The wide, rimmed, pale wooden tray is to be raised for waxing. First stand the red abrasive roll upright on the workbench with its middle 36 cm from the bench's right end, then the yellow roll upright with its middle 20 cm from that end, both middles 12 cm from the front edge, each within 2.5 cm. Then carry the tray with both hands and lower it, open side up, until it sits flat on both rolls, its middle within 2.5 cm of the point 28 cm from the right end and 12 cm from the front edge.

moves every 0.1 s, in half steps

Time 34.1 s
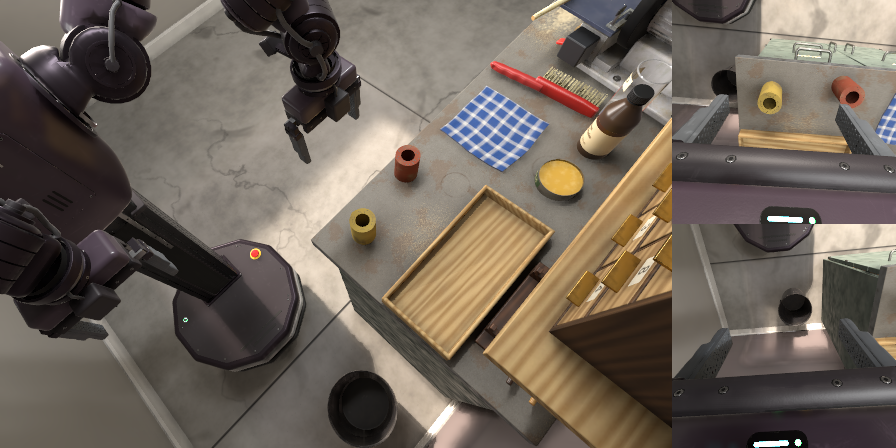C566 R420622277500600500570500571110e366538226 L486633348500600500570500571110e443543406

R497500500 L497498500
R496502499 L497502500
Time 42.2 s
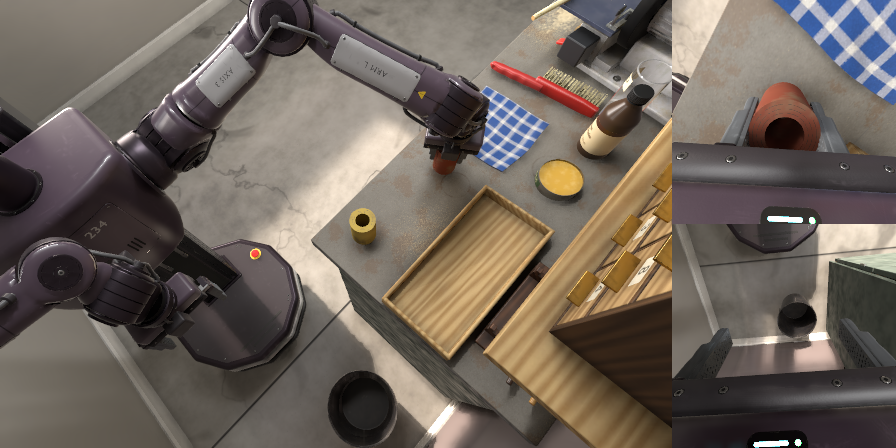C566 R420666277500600500570500571110e366583226 L549689370504598517597501475050e474593373

L517506500
hold
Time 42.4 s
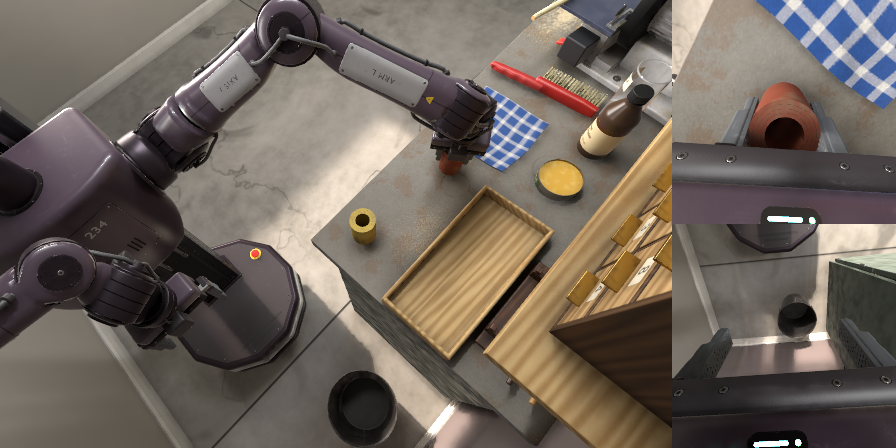C566 R420666277500600500570500571110e366583226 L551690370504598517597500475050e476595371

hold
hold
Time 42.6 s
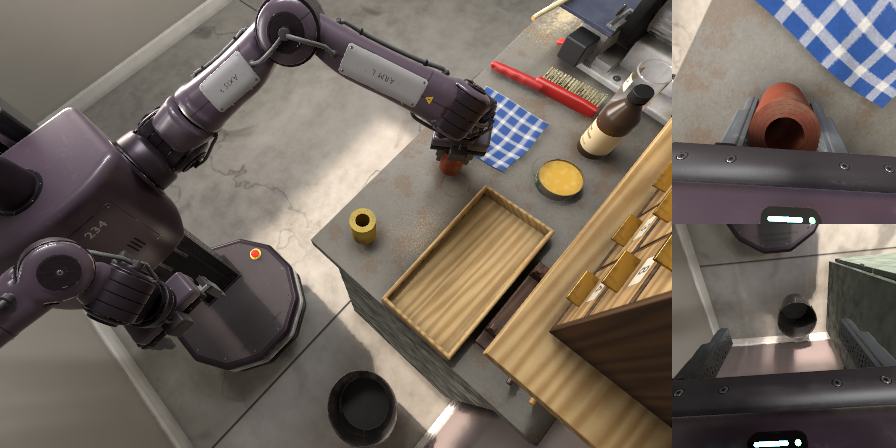C566 R420666277500600500570500571110e366583226 L551690369505598517597500475050e475595371

L497500500
L497506500
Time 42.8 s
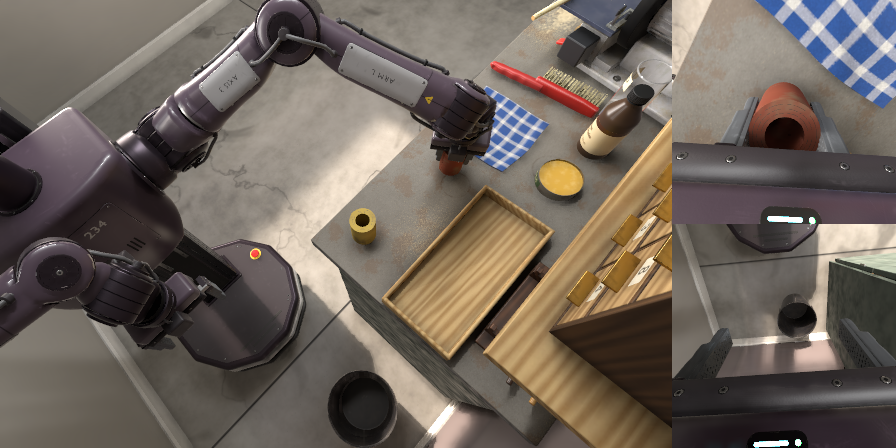C566 R420666277500600500570500571110e366583226 L551690370505598517597500475050e476595371

L497508500
L496506502500500500534
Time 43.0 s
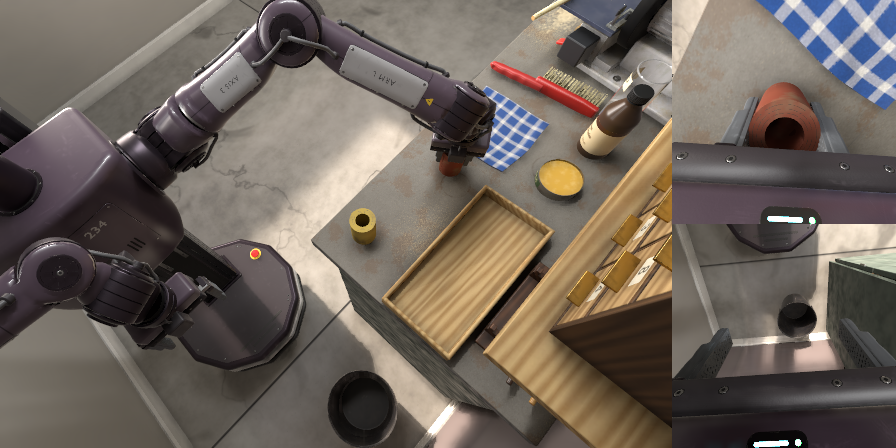C566 R420666277500600500570500571110e366583226 L551691370504598517597500475050e476595371

L494502501
hold
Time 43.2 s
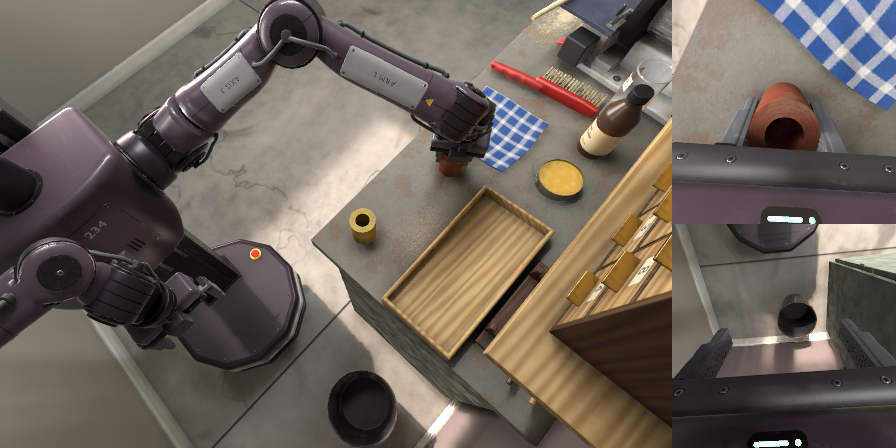C566 R420666277500600500570500571110e366583226 L551692370504598517597500475050e476596371

hold
hold
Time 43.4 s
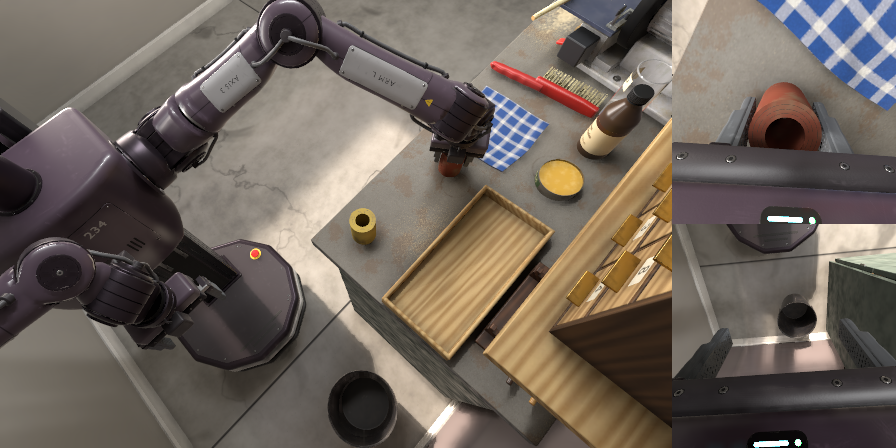C566 R420666277500600500570500571110e366583226 L551692370504598517597500475063e476596371

hold
hold
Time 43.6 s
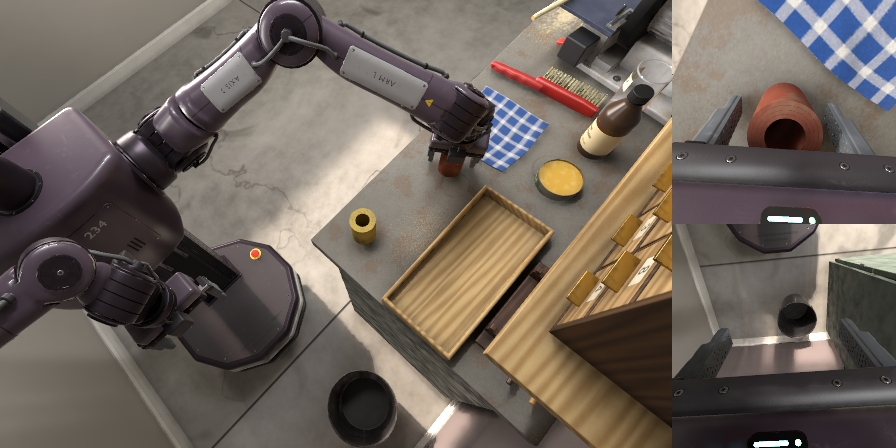C566 R420666277500600500570500571110e366583226 L551692370504598517597500475084e476596371

L497496500
hold
hold
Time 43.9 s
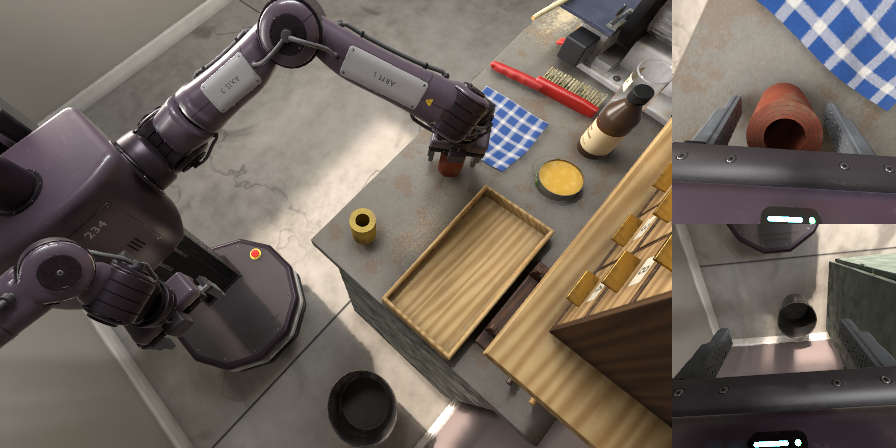C566 R420666277500600500570500571110e366583226 L551692370504598517597500475084e476596371

L497482500
L496460499
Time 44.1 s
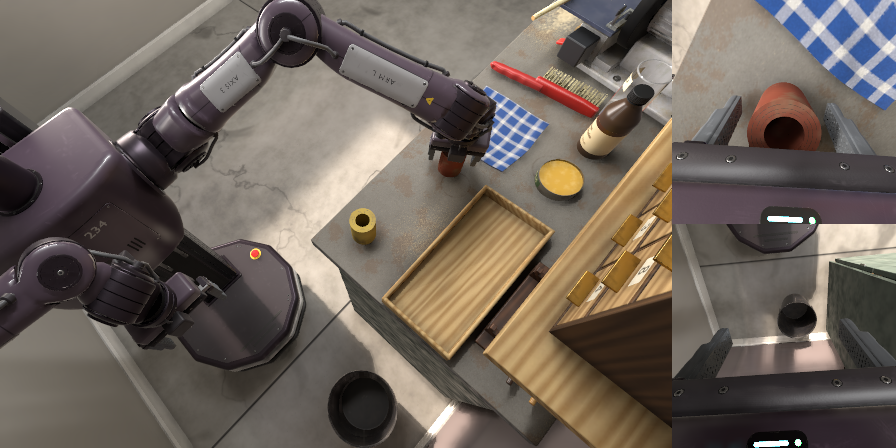C566 R420666277500600500570500571110e366583226 L551690370504598517597500475084e476595371

L491432496500502500500
L481418489497506500500
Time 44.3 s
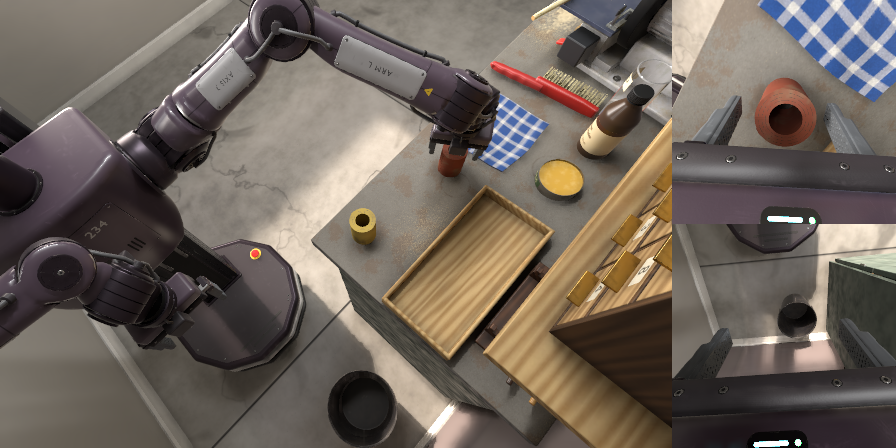C566 R420666277500600500570500571110e366583226 L550682369505599516596500473084e474592371

L461428472496512502500
L440452457495516504500
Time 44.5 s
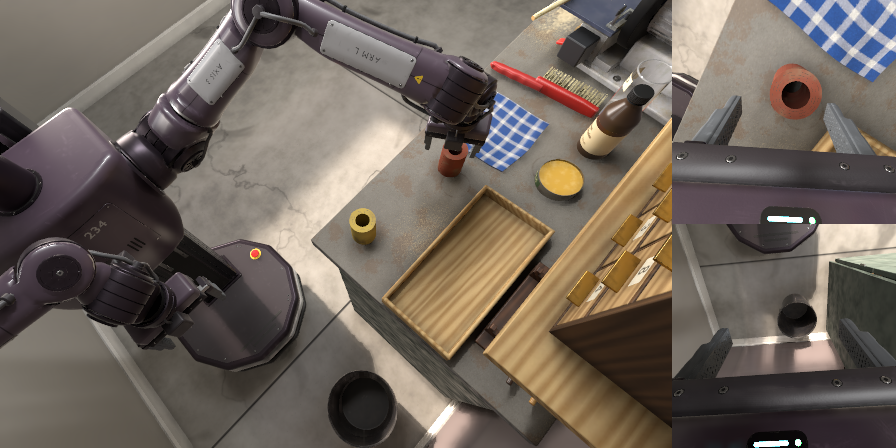C566 R420666277500600500570500571110e366583226 L547676367505599515595500470084e470587372

L424476445495520504500
L414494438495522504500e470486542
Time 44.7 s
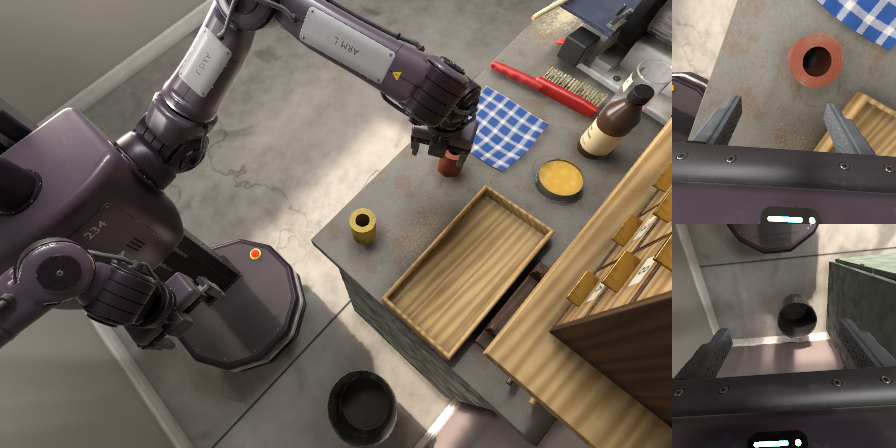C566 R420666277500600500570500571110e366583226 L537673359505599512592501461084e465583376

L412500434495522504500
L410502433492522504500
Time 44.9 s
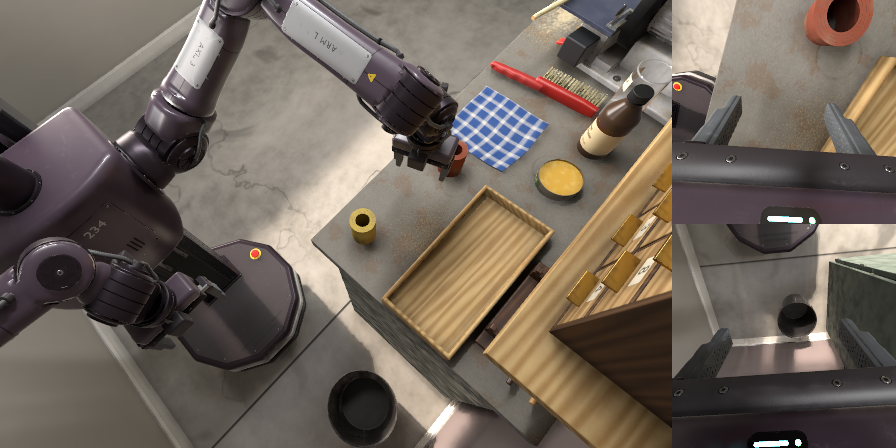C566 R420666277500600500570500571110e366583226 L527673352504599509588501453084e462582381

L409500432492522504500
L410500433494522505500
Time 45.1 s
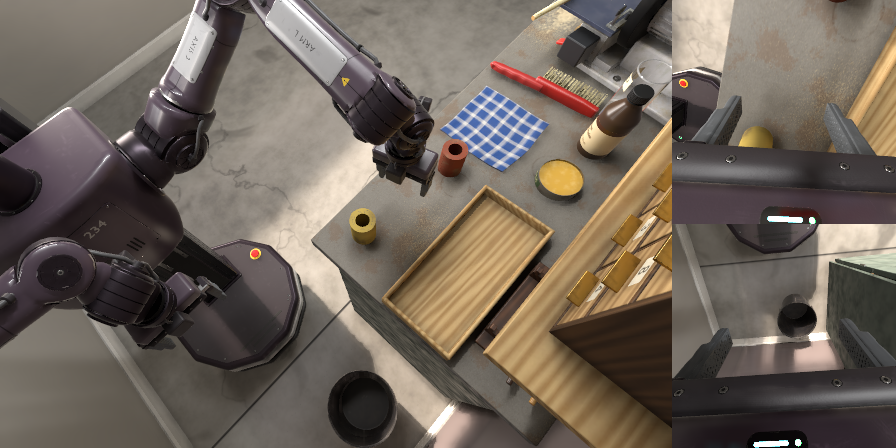C566 R420666277500600500570500571110e366583226 L518673344504600506584500446084e459582385

L410500433494522505500
L412502434494522505500
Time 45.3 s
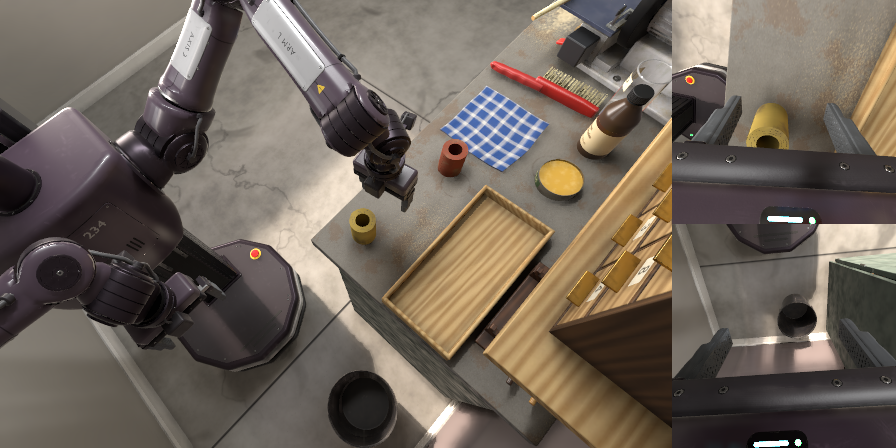C566 R420666277500600500570500571110e366583226 L508674337503600504579500439084e457582387

L422500444494520505500
L438500456494518505500
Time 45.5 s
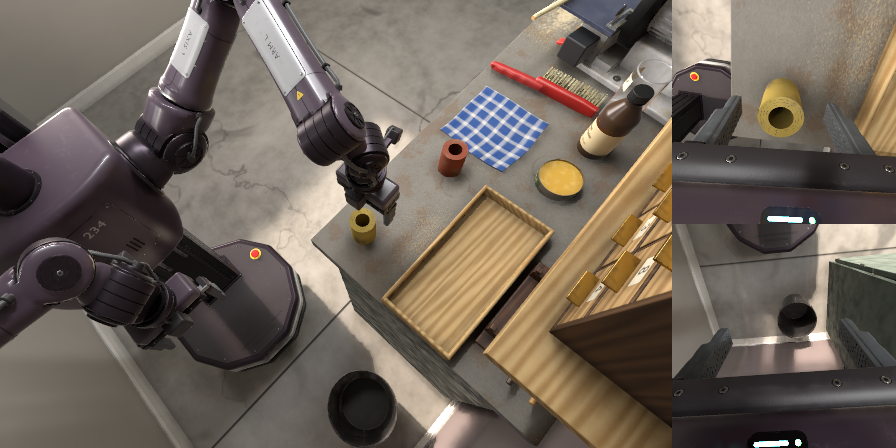C566 R420666277500600500570500571110e366583226 L500674331501600502574500433084e456582388

L461500472495512504500
L481500486496506502500
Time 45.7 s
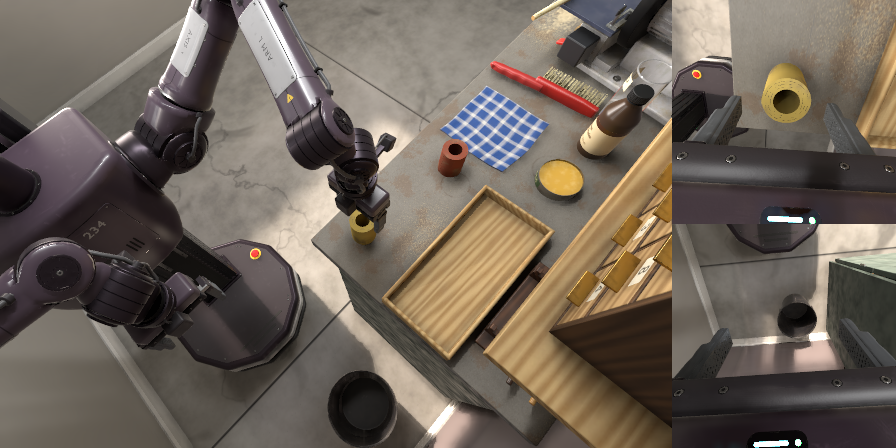C566 R420666277500600500570500571110e366583226 L497674329501600501572500430084e456582389

L492498494
hold
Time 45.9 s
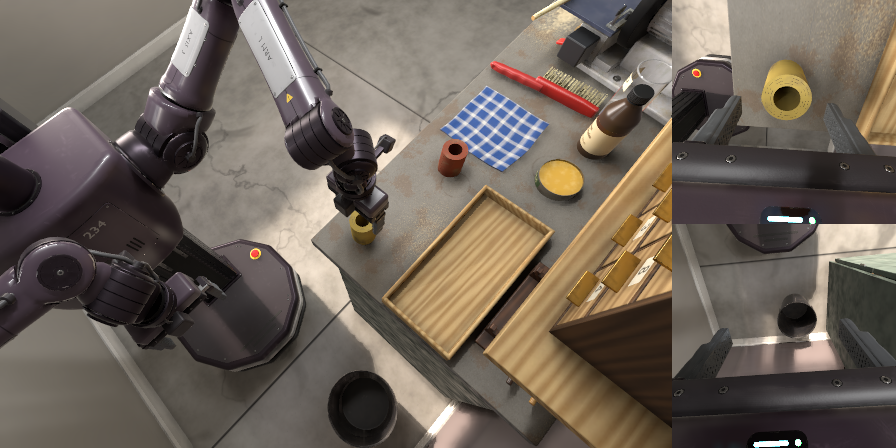C566 R420666277500600500570500571110e366583226 L497674328500600500571500430084e457583389

hold
hold
L497514500e506498492
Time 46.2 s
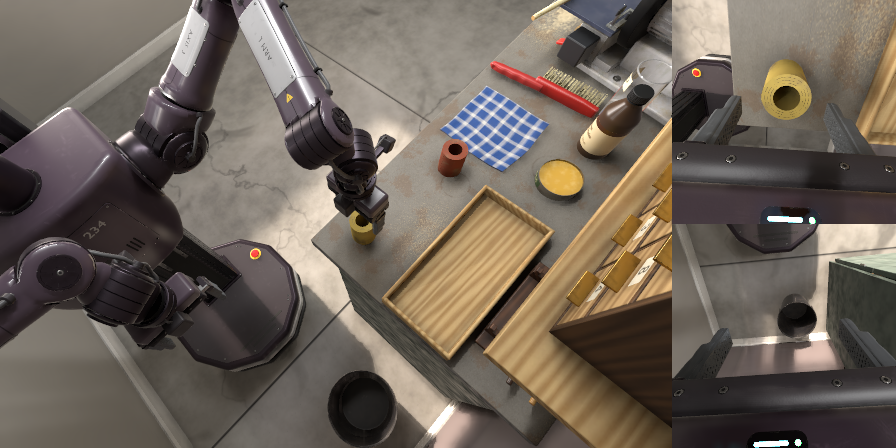C566 R420666277500600500570500571110e366583226 L497674328500600500571500430084e456583389

L497534500e514506491
L499558502
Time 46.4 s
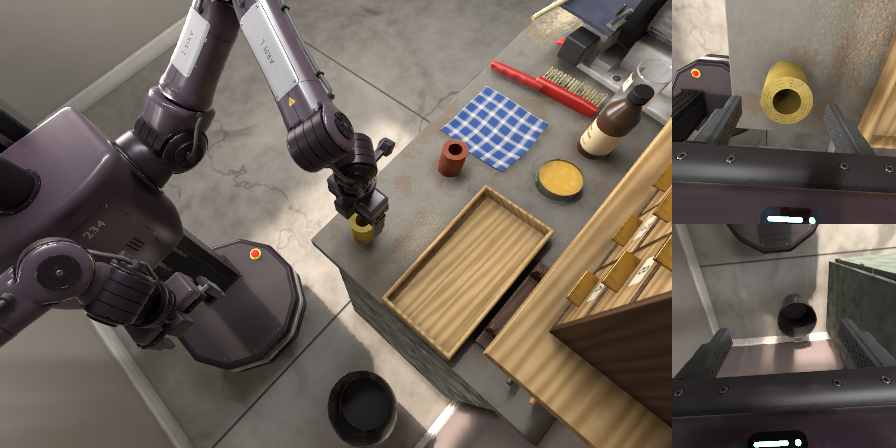C566 R420666277500600500570500571110e366583226 L497678328500600500571500430084e458583389

L500574500500500500460
L500564500
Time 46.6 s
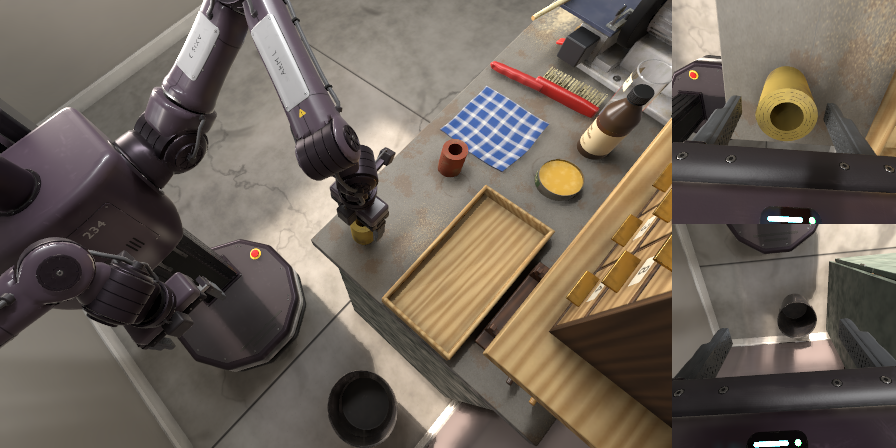C566 R420666277500600500570500571110e366583226 L497686328500600500571500430084e461586388

L498542499
L497518500
